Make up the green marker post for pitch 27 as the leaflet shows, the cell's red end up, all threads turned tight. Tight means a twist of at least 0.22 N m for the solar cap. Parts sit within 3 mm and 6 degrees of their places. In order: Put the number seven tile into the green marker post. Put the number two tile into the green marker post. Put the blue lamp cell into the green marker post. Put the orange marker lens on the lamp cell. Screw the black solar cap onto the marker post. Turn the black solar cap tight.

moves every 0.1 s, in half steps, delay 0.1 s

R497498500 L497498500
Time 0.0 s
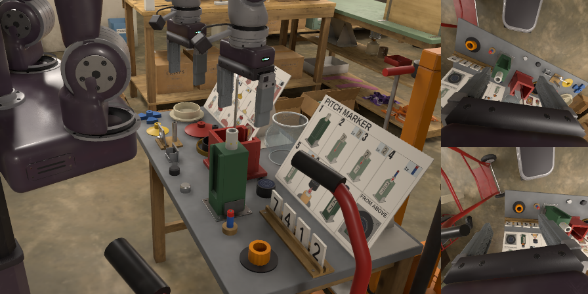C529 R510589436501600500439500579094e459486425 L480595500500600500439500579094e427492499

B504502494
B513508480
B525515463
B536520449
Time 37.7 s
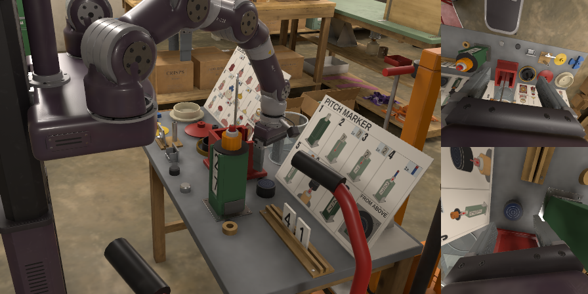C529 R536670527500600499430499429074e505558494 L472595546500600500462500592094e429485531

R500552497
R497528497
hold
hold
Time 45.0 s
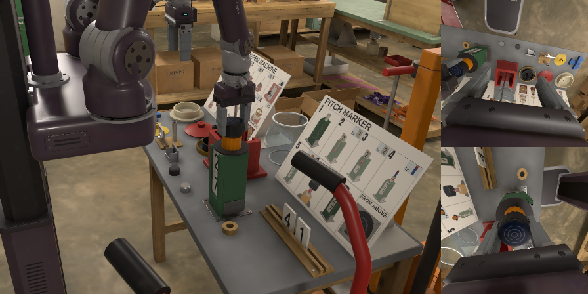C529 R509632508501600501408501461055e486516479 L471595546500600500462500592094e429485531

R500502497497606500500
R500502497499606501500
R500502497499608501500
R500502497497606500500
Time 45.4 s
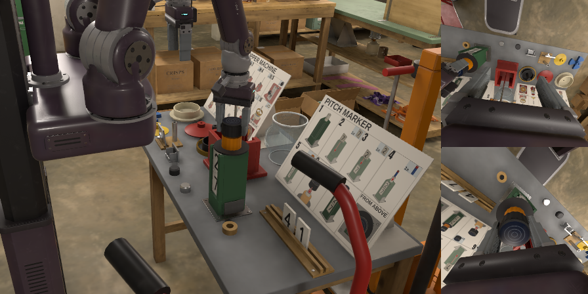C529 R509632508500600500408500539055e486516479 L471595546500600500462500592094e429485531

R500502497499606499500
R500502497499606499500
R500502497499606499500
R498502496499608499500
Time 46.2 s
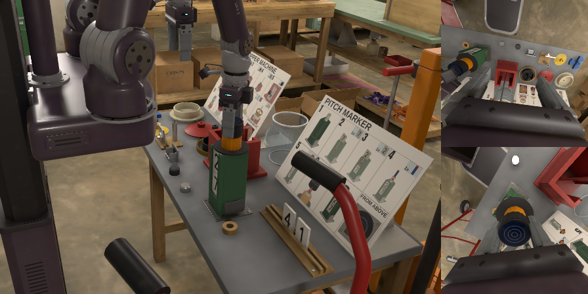C529 R508633508500600501542499591055e486516479 L471595546500600500462500592094e429485531

R498502496497606500500
R498502496497606500500
R498502496497606500500
R498502496497604500500
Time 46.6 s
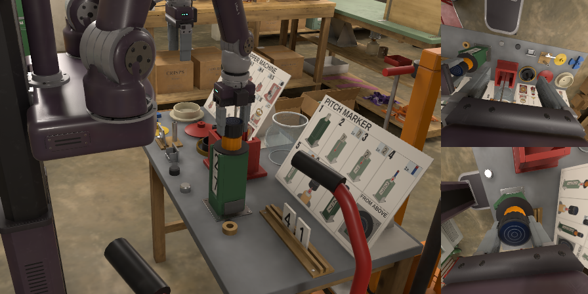C529 R509633508500600501594500533055e486516479 L472595546500600500462500592094e429485531

R497502497499592501500
R497502497499576501500
R497502497499544501500
R497502497499516501500
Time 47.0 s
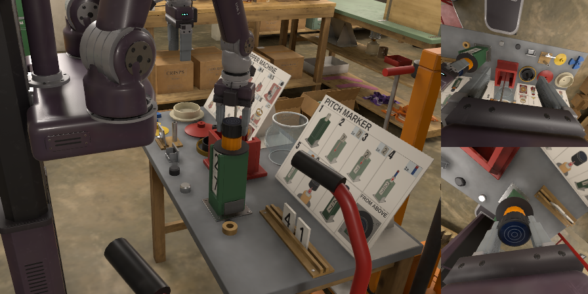C529 R509633508500600501594500465055e486516480 L472595546500600500462500592094e429485531

hold
hold
R497502497499500501512
hold
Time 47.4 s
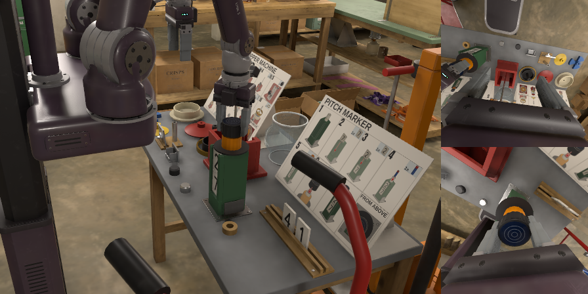C529 R509633508500600501591500459055e486516480 L472595546500600500462500592094e429485531

hold
hold
R499498499500494500500
R497498497500468500500
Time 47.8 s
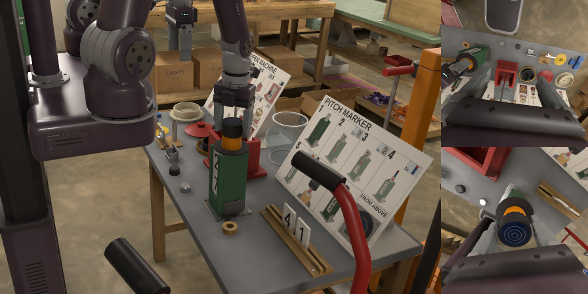C529 R509633508500600500591500459067e486517480 L472595546500600500462500592094e429485531

R497498497500440500500
R499498499501416501500
R499500499501402501500
R498500496501396501500
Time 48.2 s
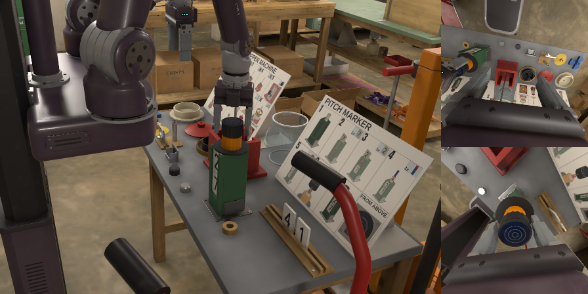C529 R508633508500600500600500499067e486516480 L472595546500600500462500592094e429485531

R498498496500394500500
R500498497500396500500
R500498497501396501500
R500498497501394501500
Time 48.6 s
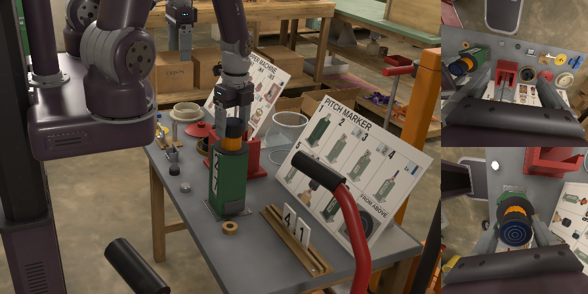C529 R508633508500600499571500570067e486516480 L472595546500600500462500592094e429485531

R500498497501394501500
R499500499500396500500
R499500499500396500500e496504496 Le501500499
R500498497501394501500
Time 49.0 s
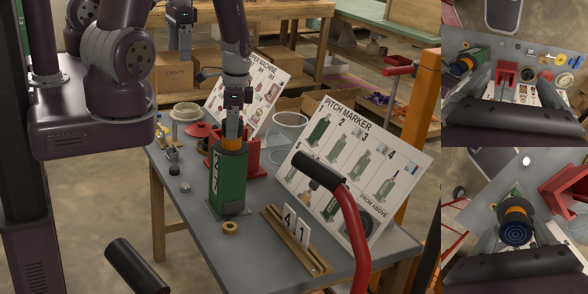C529 R509633507500600500499500600067e486516480 L472595546500600500462500592094e429485531

R500498497501394501500
R501498499500396500500
R500498500500396500500
R499498499500396500500
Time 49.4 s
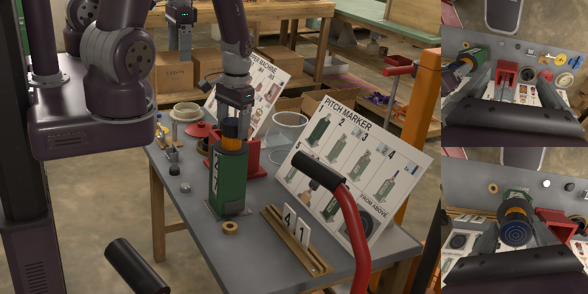C529 R509633507500600500427500568067e486517479 L472595546500600500462500592094e429485531

R499500499500396500500
R500500500501394501500
R500498500501394501500
R499498499500394500500
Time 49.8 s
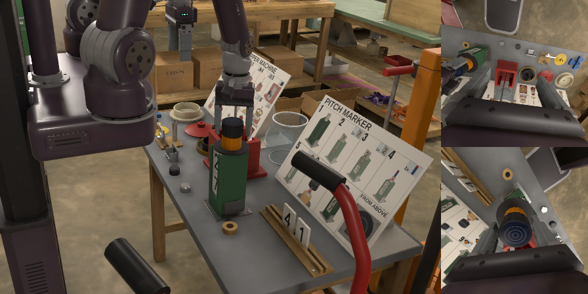C529 R509633508500600500400500496067e486517479 L472595546500600500462500592094e429485531

R499498499500396500500
R499500499500396500500
R499500499501394501500
R497498500501396501500
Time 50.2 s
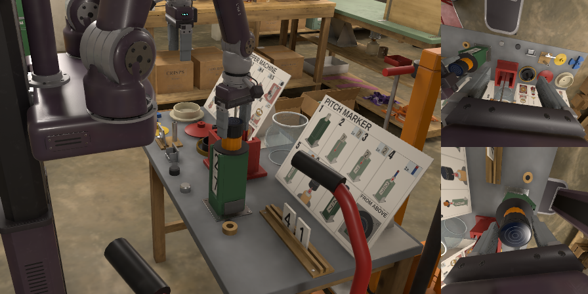C529 R509633508500600500434500425067e486517480 L472595546500600500462500592094e429485531

R497498500500396500500
R499498499501396499500
R499498499501396501500
R497498497501408501500
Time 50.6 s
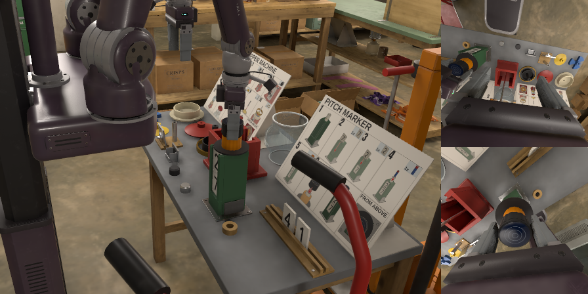C529 R509633508500600500507500400067e486517480 L472595546500600500462500592094e429485531

R497498500501426501500
R499498499500456500500
hold
hold
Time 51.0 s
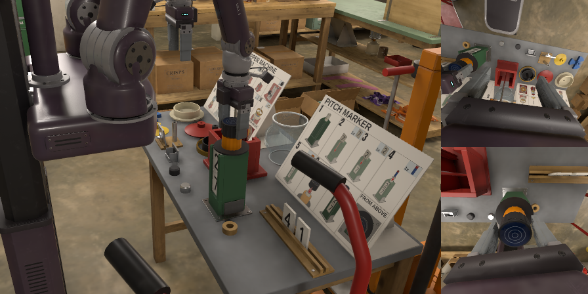C529 R509633508500600500558500419067e486517480 L472595546500600500462500592094e429485531

hold
R499500499500500500460
R499500499500500500460
R499498499500500500460
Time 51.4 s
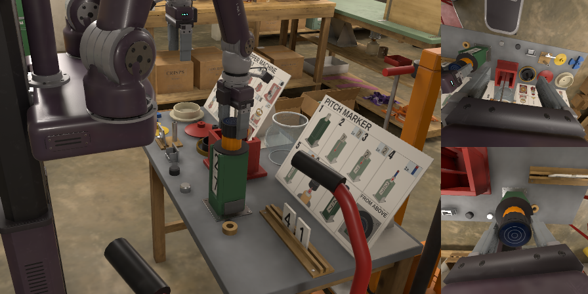C529 R509633508500600500559500419056e486517480 L472595546500600500462500592094e429485531

R499498499501500499490
R499498499501518499490
R499498499500548500490
R499498499500574500500
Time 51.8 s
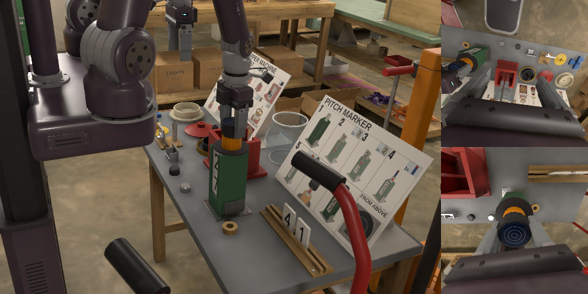C529 R509633508500600500550500413056e486517480 L472595546500600500462500592094e429485531

R499498499500592500500
R499498499500602500500
R500498497499604499500
R500498497499604499500
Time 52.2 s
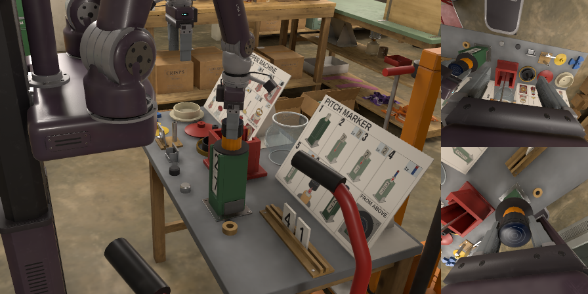C529 R509633508500600500491500400056e486516480 L472595546500600500462500592094e429485531

R500498497499606499500
R500498497499606499500
R500498497499604499500
R500498497499604499500
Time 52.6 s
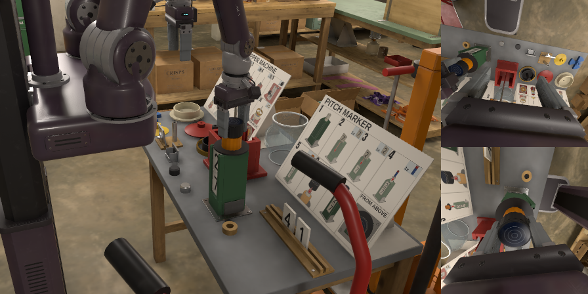C529 R509633508500600501417501444056e486516480 L471595546500600500462500592094e429485531

R500498497499606499500
R500498497500606500500
R500498497500606500500
R500498497499604499500e497504495 Le501500499
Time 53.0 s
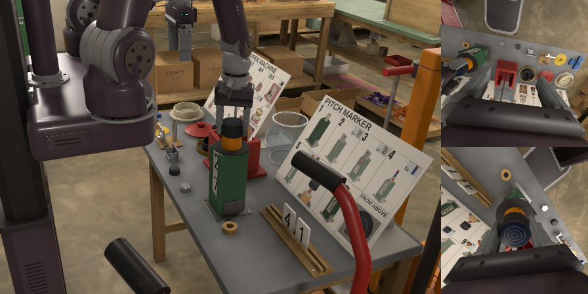C529 R509633508500600500402500521056e486516480 L471595546500600500462500592094e429485531

R500498497499606499500
R500498497499606499500
R500498497499604499500
R500498497499604499500
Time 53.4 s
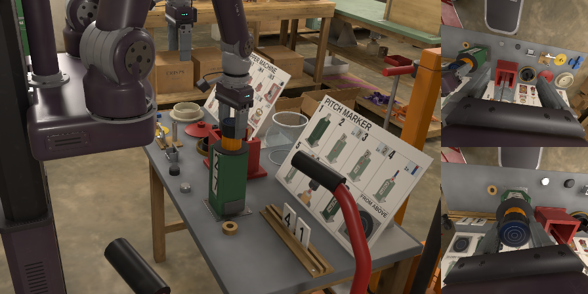C529 R508633508500600500447500585056e486517479 L471595546500600500462500592094e429485531

R500498497499606499500
R498498496499606499500
R498498496497604500500
R498498496497604500500
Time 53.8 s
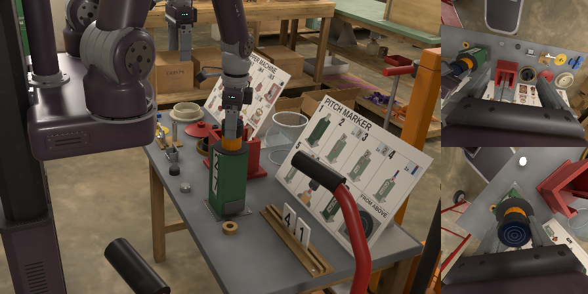C529 R508633508500600501524499597056e486517479 L472595546500600500462500592094e429485531

R498498496497606500500
R498498496497606500500
R498498496497606500500
R498498496497606500500
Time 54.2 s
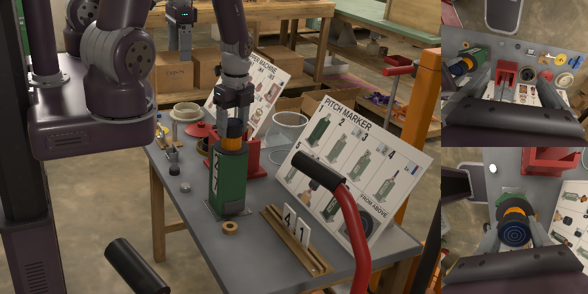C529 R508634508500600501586499550056e486517479 L472595546500600500462500592094e429485531

R498498496496604502500
R498498496499598501500
R497498497499586501500
R497498497499560501500
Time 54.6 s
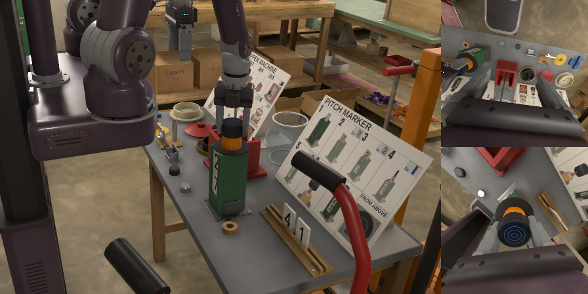C529 R509634508500600500597500478056e486517480 L472595547500600500462500592094e429485531

R497498497499528501500
hold
hold
R497498497499500501511
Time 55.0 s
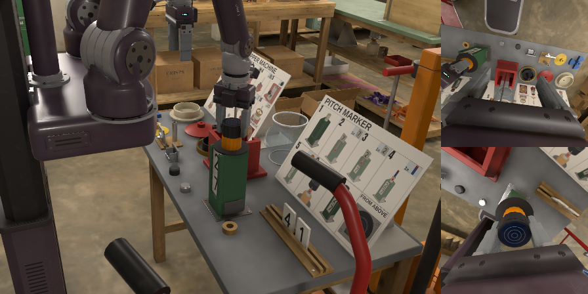C529 R509634508500600500591500459056e486517480 L472595546500600500462500592094e429485531

hold
hold
hold
R499498499500494500500
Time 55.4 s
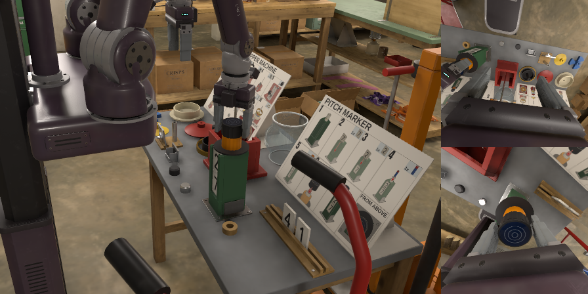C529 R508634508500600500591500459067e486517480 L472595546500600500462500592094e429485531

R499498499501468501500
R499498499501440501500
R498498496500416500500
R498500496500402500500
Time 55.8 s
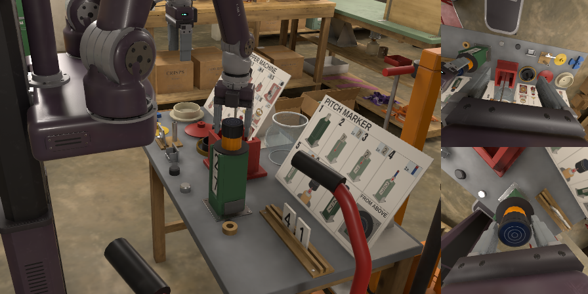C529 R508634508499600500599500489067e486517480 L472595546500600500462500592094e429485531

R497500497501396501500
R499498499501394501500
R500498497501394501500
R500498497501396501500
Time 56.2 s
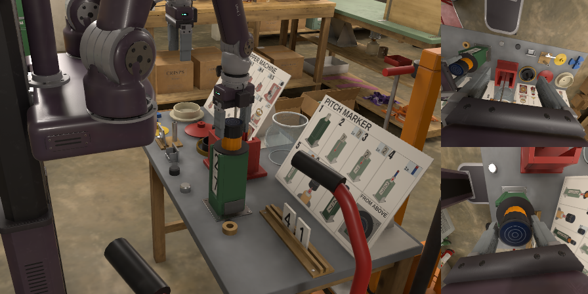C529 R508634508500600500577500564067e486517480 L472595546500600500462500592094e429485531

R500498497501396501500
R500498497500394500500
R499498499500394500500
R499498499501396501500
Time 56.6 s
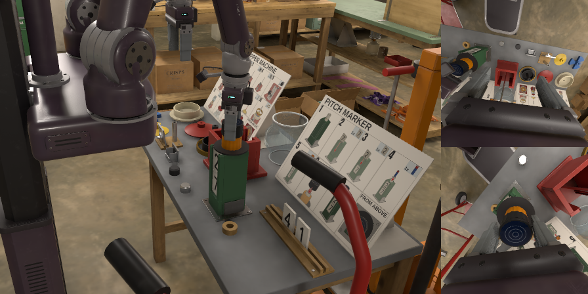C529 R509634507500600499508500600067e486517480 L472595546500600500462500592094e429485531

R500500497501394501500
R501500499500396500500
R501498499500396500500e496504496 Le501500499
R499498499501396501500
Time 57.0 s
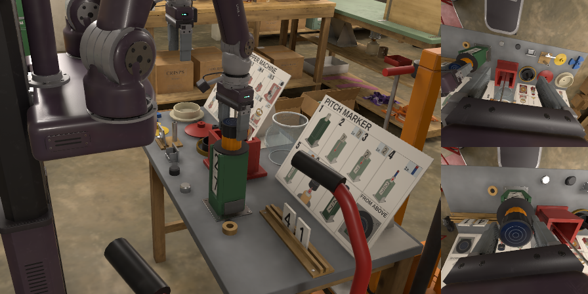C529 R509634507500600500434500575067e486517480 L472595546500600500462500592094e429485531

R499498499501396501500
R499498499500394500500
R500498500500394500500
R500500500500396500500
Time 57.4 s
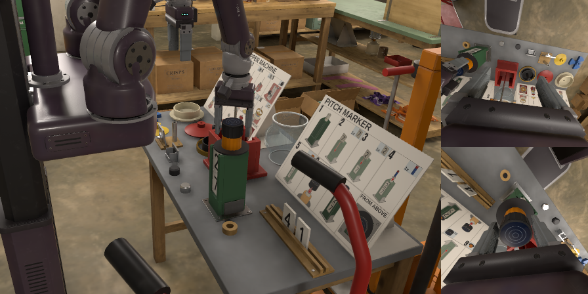C529 R509633507500600500400500505067e486517479 L472595546500600500462500592094e429485531

R499500499500396500500
R499498499501394501500
R499498499501394501500
R499498499500396500500
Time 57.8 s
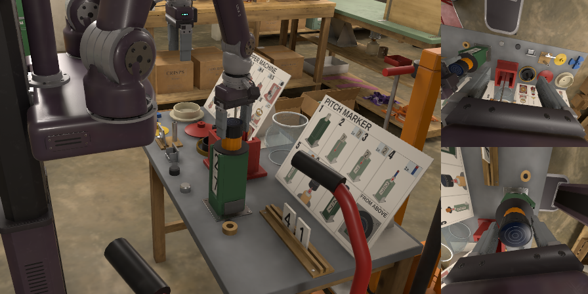C529 R509634508500600500426500432067e486517480 L472595546500600500462500592094e429485531

R497498500500394500500
R497498500501396501500
R497498500501396501500
R499498499503398500500
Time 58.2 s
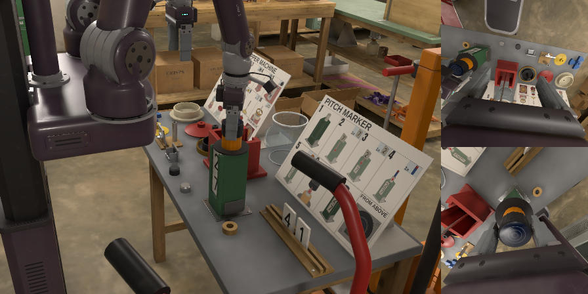C529 R509634508500600500497500400067e486517480 L472595546500600500462500592094e429485531

R499498499503408500500
R499500499500426500500
R499500499500458500500
R499498499500486500500
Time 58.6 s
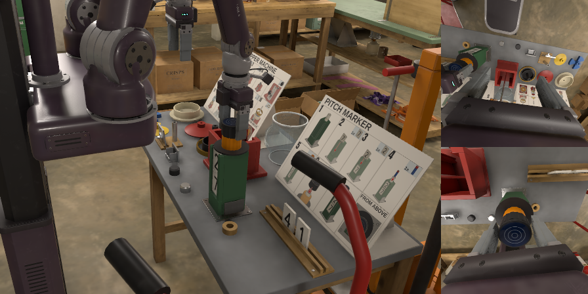C529 R509634508500600500556500417067e486517480 L472595546500600500462500592094e429485531

R499498499500498500500
hold
hold
R497498497500500500460
R497498497500500500460
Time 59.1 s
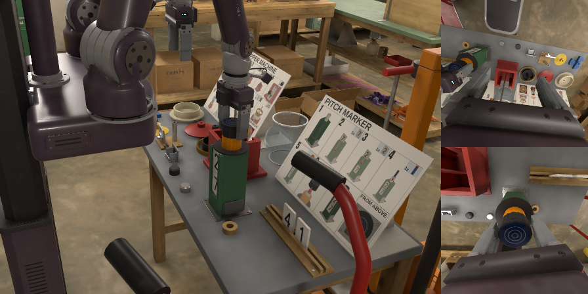C529 R509634508500600500559500419067e486517480 L472595546500600500462500592094e429485531

R499498499500500500460
R499498499500500500490
R499498499500506500490
R499498499500532500490
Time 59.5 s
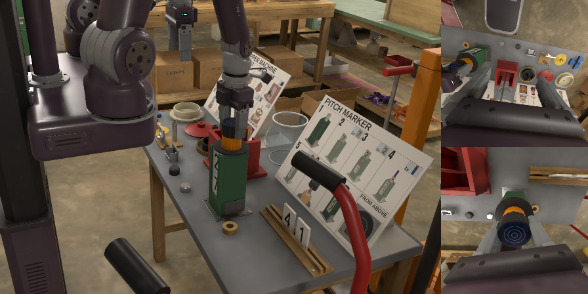C529 R509634508500600500559500419055e486517480 L472595546500600500462500592094e429485531

R500498500501562499500
R500498500501584499500
R501498499499598499500
R501498499499602499500
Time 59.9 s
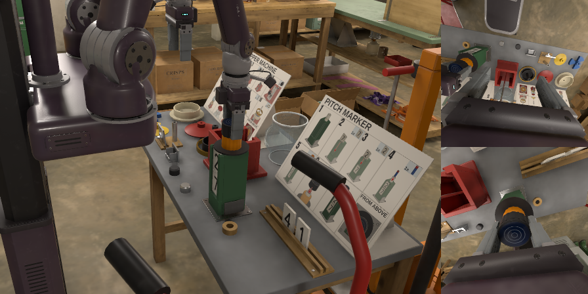C529 R509634508500600500529500404055e486517480 L472595546500600500462500592094e429485531

R501498499499606499500
R501498499499606499500
R501498499499606499500
R501498496499604499500
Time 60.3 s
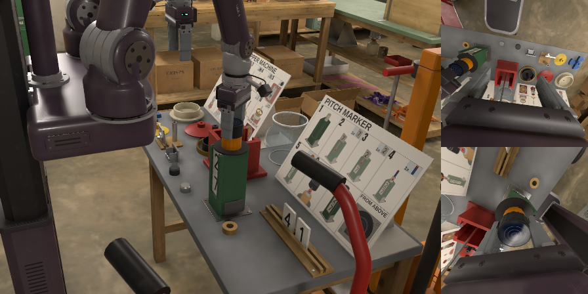C529 R509634508500600501445501417055e487517480 L471595546500600500462500592094e429485531

R501498496497606500500
R501498496497604500500
R501498496497604500500
R501498496497606500500
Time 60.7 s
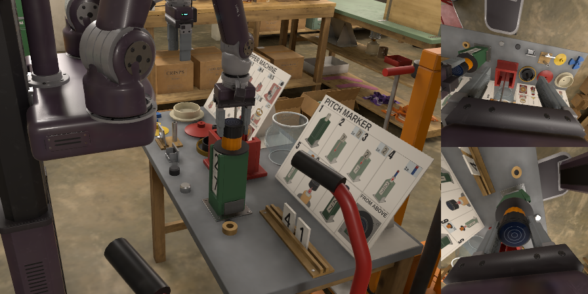C529 R509634508500600501402501481055e486517480 L471595547500600500462500592094e429485531

R501498496497606500500
R500498494497604500500e496504496 Le501500501
R500498494497604500500
R498500496499604499500
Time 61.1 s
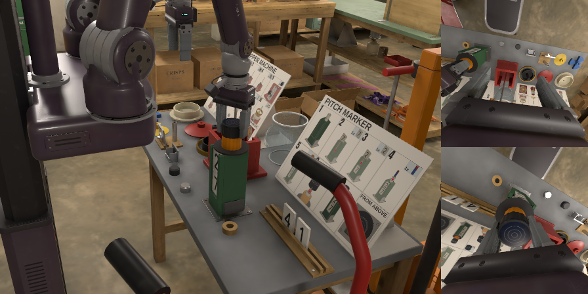C529 R509634508500600500418500558055e486517480 L471595547500600500462500592094e429484531

R498498496499606499500
R498498496499606499500
R498498496497604500500
R498498496497604500500
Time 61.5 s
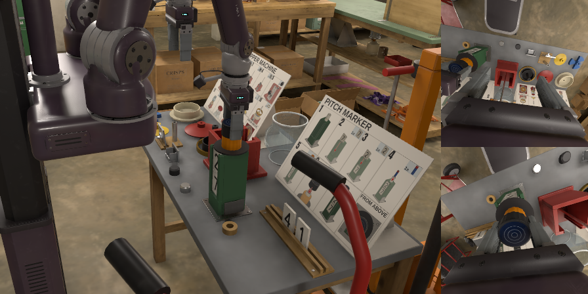C529 R508634508500600500485500599055e486517479 L472595546500600500462500592094e429484531

R498500496497606500500
R498500496497606500500
R498500496497606500500
R497498497497604500500
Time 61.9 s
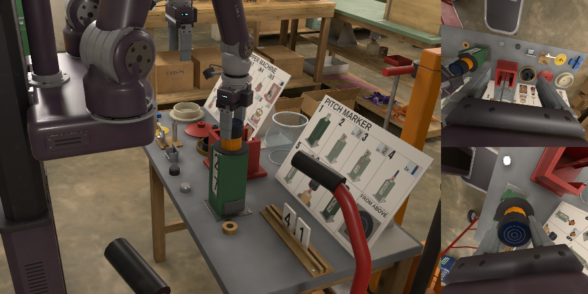C529 R508634508500600501560499580055e486517480 L472595546500600500462500592094e429484531

R497498497497604500500
R497498497497604500500
R497498497497604500500
R497498497497592500500
